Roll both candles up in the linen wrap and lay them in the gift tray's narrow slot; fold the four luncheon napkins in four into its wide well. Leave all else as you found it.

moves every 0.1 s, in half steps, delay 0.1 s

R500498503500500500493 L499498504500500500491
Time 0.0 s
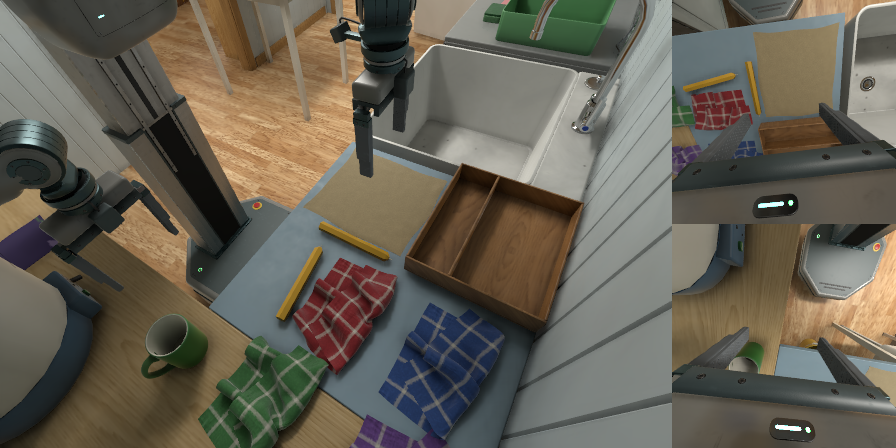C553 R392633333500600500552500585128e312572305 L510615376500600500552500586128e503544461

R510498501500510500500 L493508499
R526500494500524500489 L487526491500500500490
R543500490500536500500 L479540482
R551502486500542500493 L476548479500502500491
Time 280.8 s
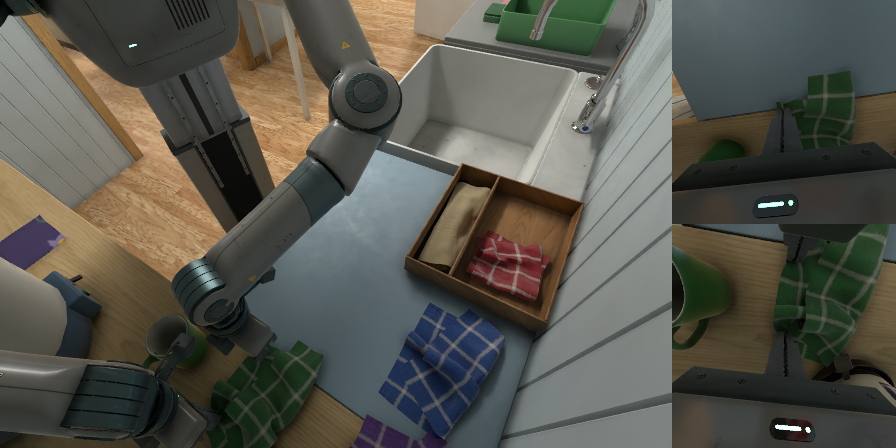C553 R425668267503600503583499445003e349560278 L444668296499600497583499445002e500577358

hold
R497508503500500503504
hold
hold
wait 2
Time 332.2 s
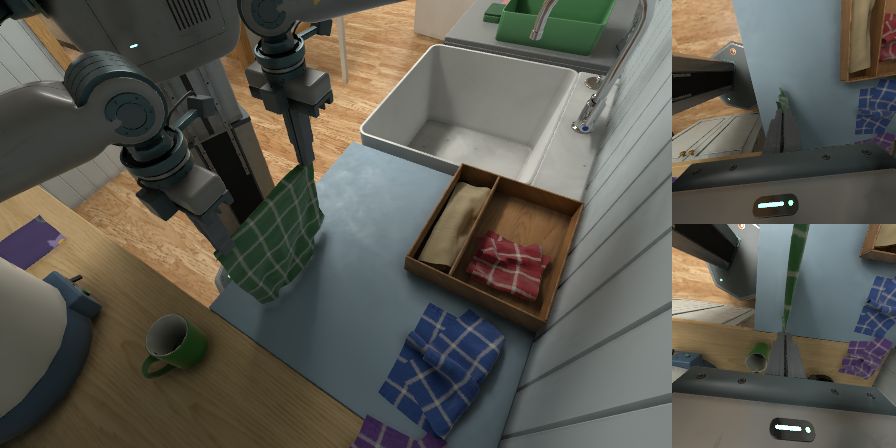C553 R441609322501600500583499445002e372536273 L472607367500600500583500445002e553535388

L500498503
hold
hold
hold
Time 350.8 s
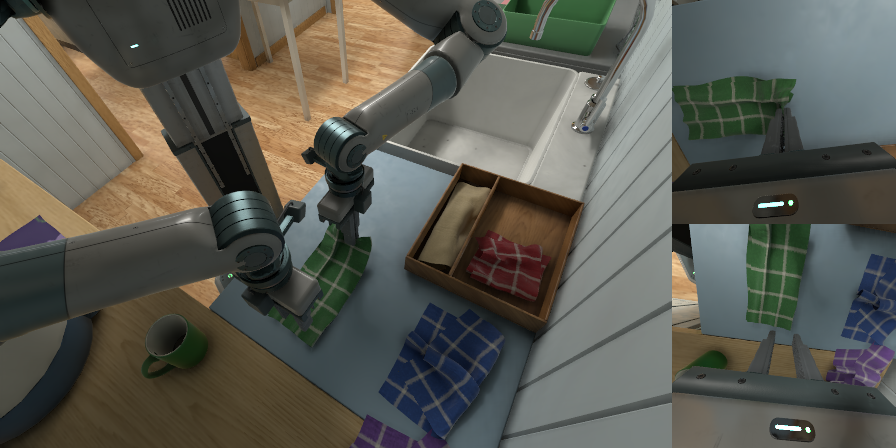C553 R467641303501600501583500445032e387554278 L491654353499600498553502585003e553578412

R499498502 L501404493503502500500
L501404493503504500500
L500404494501504498500
L500410494
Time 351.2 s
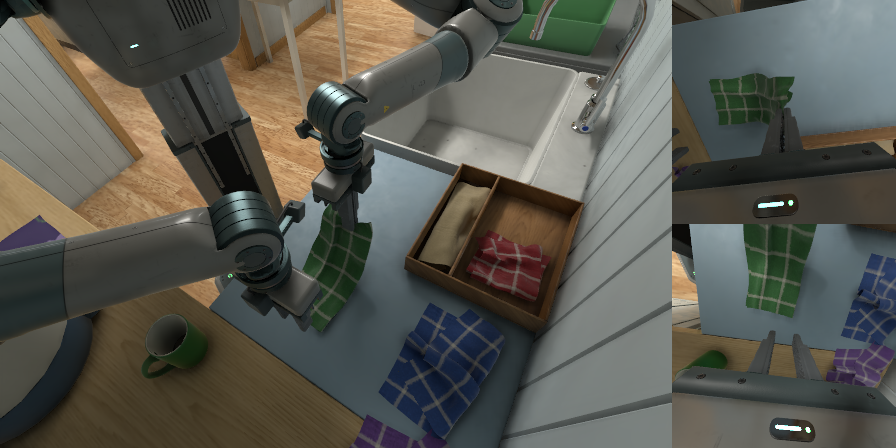C553 R467641303501600501583500445032e387554278 L491638351499600499555501584003e555570408

L498436496501502498500
L498466499
hold
hold
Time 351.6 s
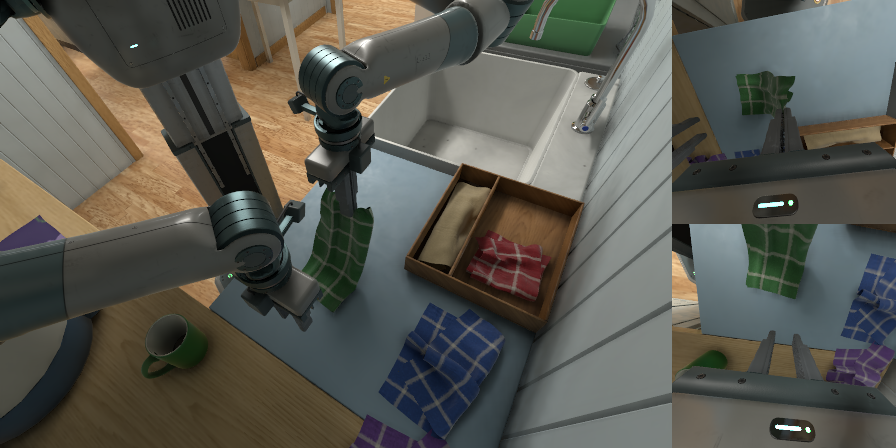C553 R467641303501600501583500445032e387554278 L491628351500600499555500583003e556566406

hold
hold
hold
hold
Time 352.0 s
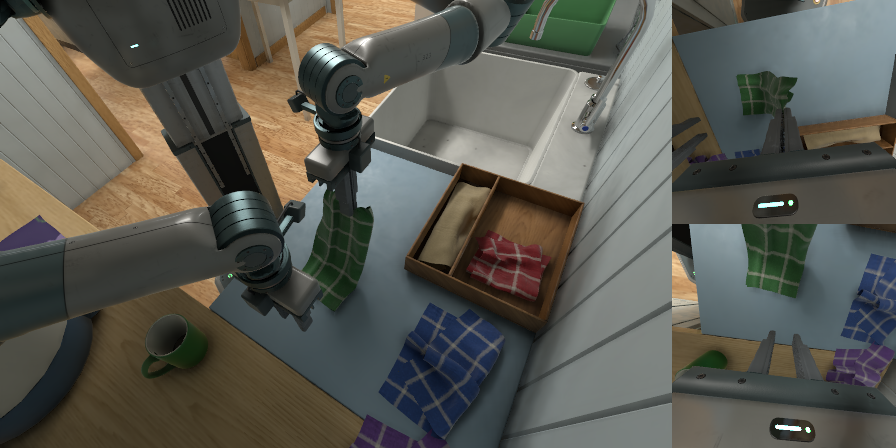C553 R467641303501600501583500445032e387554278 L491628351500600500556500583003e555566406

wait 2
L499492502
L503456500
L508414499e512446486
L517390496e516426485
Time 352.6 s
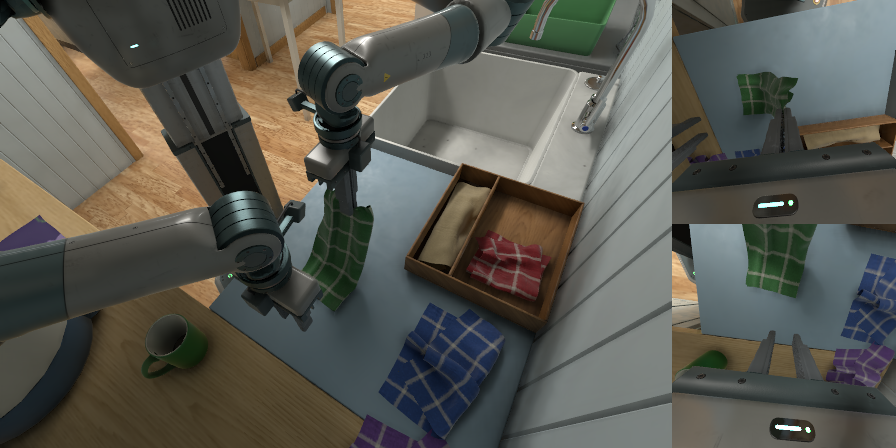C553 R467641303501600501583500445032e387554278 L492625350500600499556500583003e556562405

L524388497
L537396497
L549402498
L565410501e528412532
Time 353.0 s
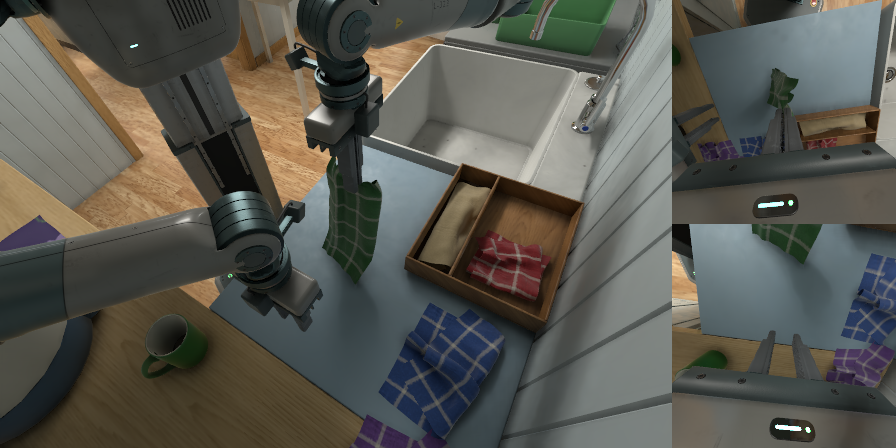C553 R467641303501600501583500445032e387554278 L496606350500600499556501583003e560550405

L581418504e530414547
L591432507
L594452510
L597472510
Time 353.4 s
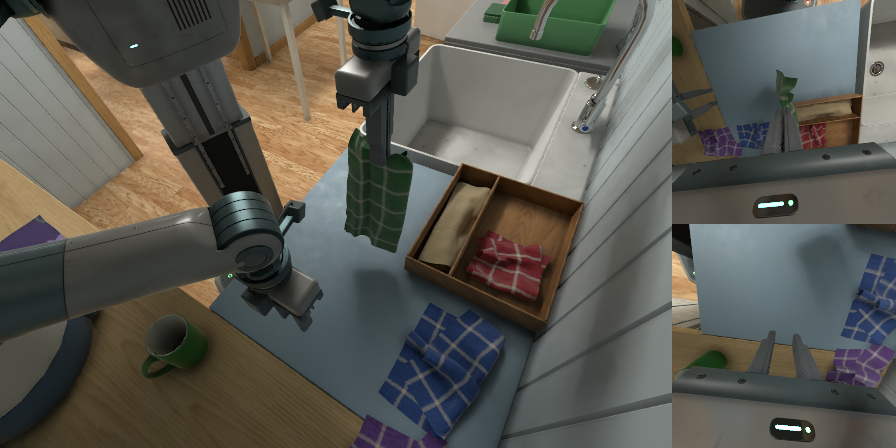C553 R467641303501600501583500445032e387554278 L510593350500600499556500583003e565538415

L598486508
L600494510
L603498512
L606498515
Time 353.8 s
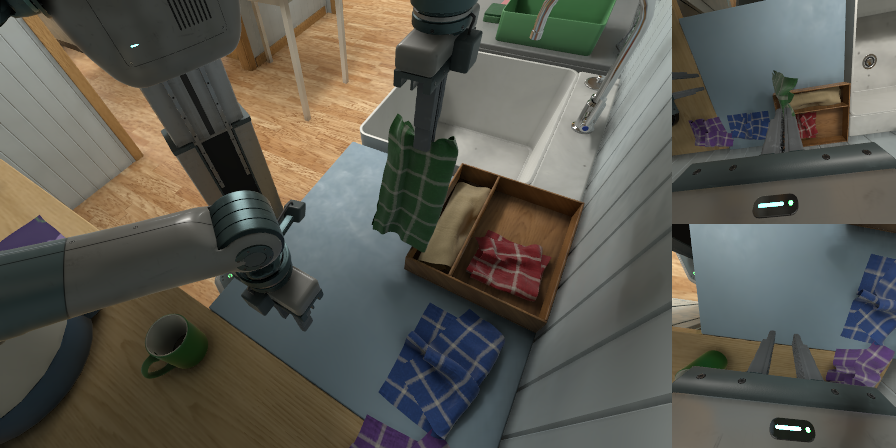C553 R467641303501600501583500445032e387554278 L527591351499600500556501583003e568537426

L609498517
L609498517
L609498520
L608498522e504490541
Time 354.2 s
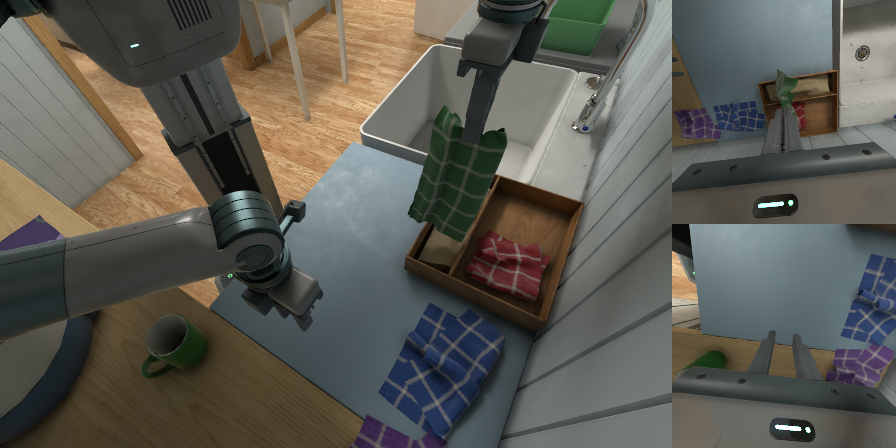C553 R467641303501600501583500445032e387554278 L546591354499600500556501583003e570537436

Re507496501 L607496523
L601496527
L597498528
L592506532
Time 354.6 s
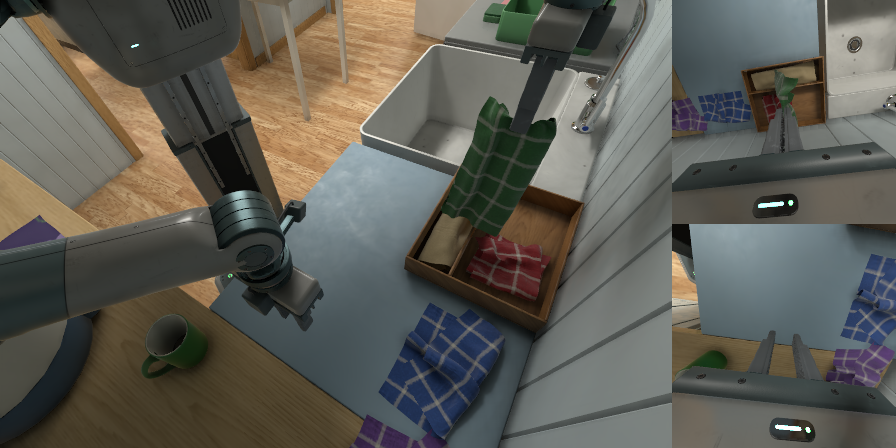C553 R467641303501600500583500445032e387553278 L564591358499600499556501583003e570535443

L588514533
L585528536
L584542538
L581554541
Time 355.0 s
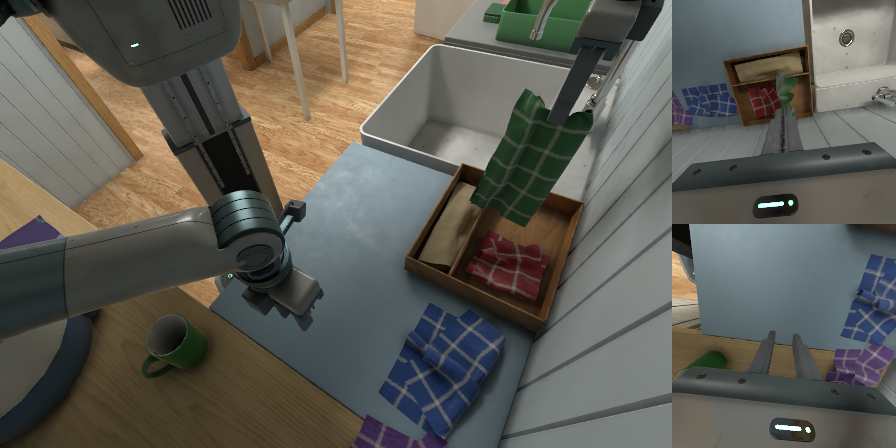C553 R467641303501600500583500445032e387553278 L580594363499600499556501583003e570536449

L573556541
L550540530
hold
L505504504
